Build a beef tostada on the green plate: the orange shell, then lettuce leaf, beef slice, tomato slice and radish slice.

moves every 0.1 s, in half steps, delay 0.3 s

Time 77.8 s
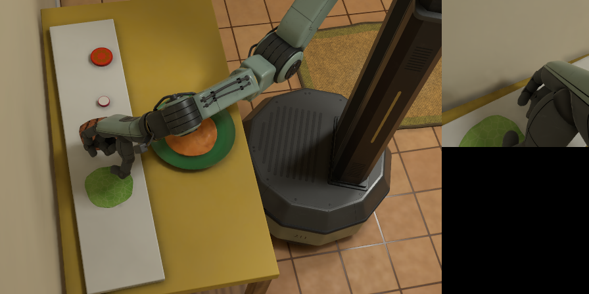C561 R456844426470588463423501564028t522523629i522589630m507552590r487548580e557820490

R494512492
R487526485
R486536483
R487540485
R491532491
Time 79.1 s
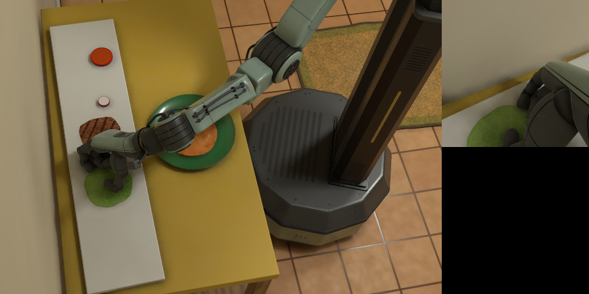C561 R453854422470587462423501564023t522526629i522584630m507552590r487548580e555818488

Rt499503500i500495500
Rt499504500i500495500
Rt499504500i500495500
Rt499504500i500495500
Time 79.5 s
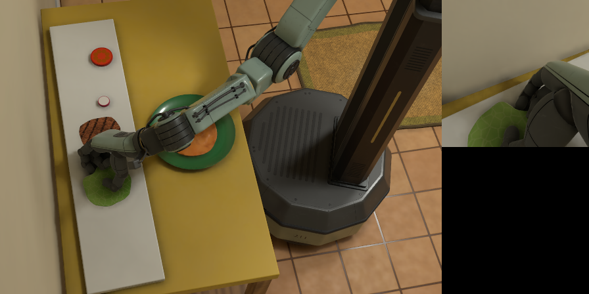C561 R453854422470587462423501564016t523530629i523578631m507552590r487548580e555818489

Rt499504500i500495500
Rt499504500i500495500
Rt499504500
R501502502t499504500
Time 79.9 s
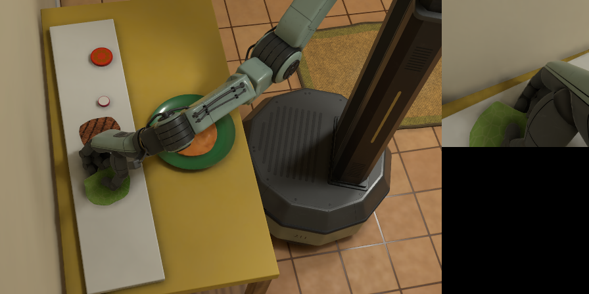C561 R453854422470587462423501564010t523534628i524573631m508552590r487548580e555818489

Rt499504500i500498499
Rt500504500i501494499
Rt500504501i501495500
Rt500504500i501495500
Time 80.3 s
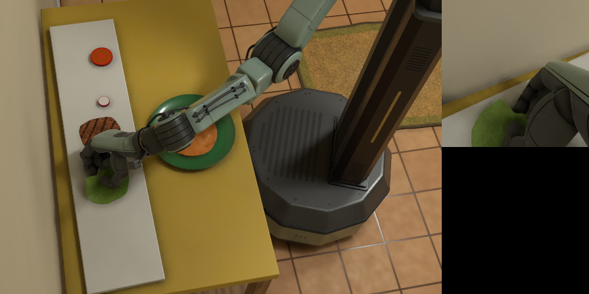C561 R453854422470587462423501564003t523539628i524569631m508552590r487548580e555818489

Rt499504500i500495499
Rt499504500i500495499
Rt499500500i500499500
Rt500503499i501496498m500501499r500500499
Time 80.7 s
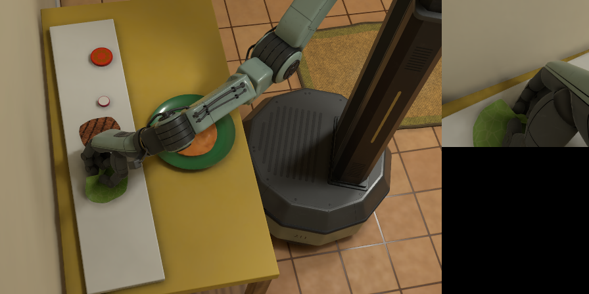C561 R453854422470588462423501564000t523543629i525564631m508552590r487548580e555818489

Rt500506497i501493496m500500496r500500496
Rt500508496i502492495
R498500501m500500496r500500496
R498494501t500508497m500500496r500500497
R500486500m501500496r500500497
R502470499m501500496r500500497
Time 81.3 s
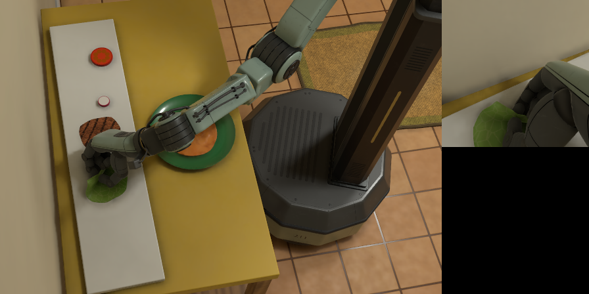C561 R453854422470588462423501564000t523543628i525562631m508552587r487548577e555818489

R505454497m500500496r500501497
R507434493m500500496r500501497
R510422490m500500496r500501497
R513422491m500501497r500501497
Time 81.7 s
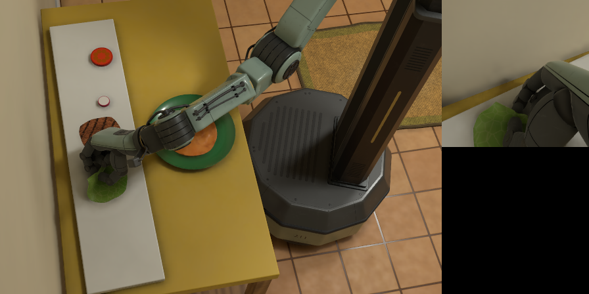C561 R453851422470588463423501564000t523544628i527562631m508552582r487548573e555818489

R513432491
R509448491m500502499r500501498
R505468494r499502499
R503484498
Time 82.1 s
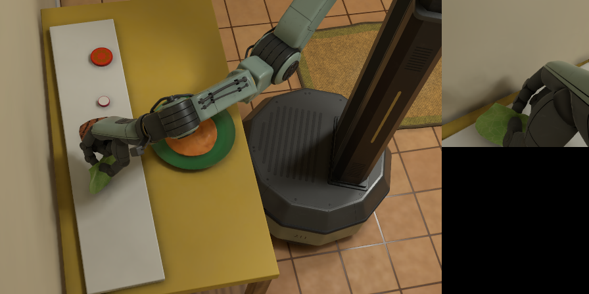C561 R455836421469587462423501564000t523544628i527562631m508553577r487550569e554815486

R500494500
hold
hold
hold
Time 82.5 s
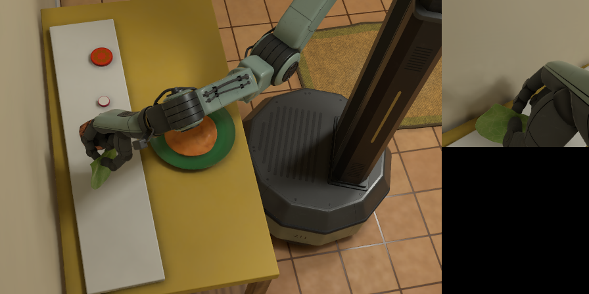C561 R457827419469588462423501564000t523544628i527562631m508554576r486552567e553813483

hold
hold
hold
hold
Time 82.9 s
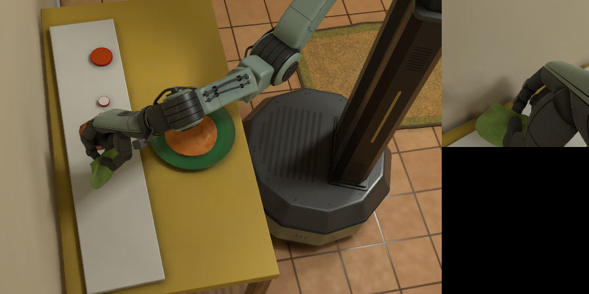C561 R457827419470588462423501564000t523544628i527562631m508554576r486552567e553812483

R515500504
R531500510i500493496
R550500516t500507497
R567500522
